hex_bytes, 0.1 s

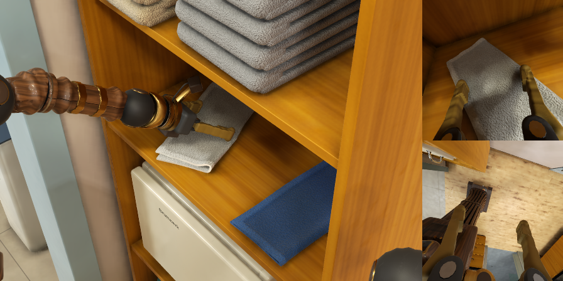R 173 737 359, 0 100 0, 63 0 -77, 100. L -30 874 1016, 67 58 47, 59 -1 -81, 100. Camera 2137, -2 68 74, 100 4 0

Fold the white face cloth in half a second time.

8008008008008008000008028257F28B980576D004
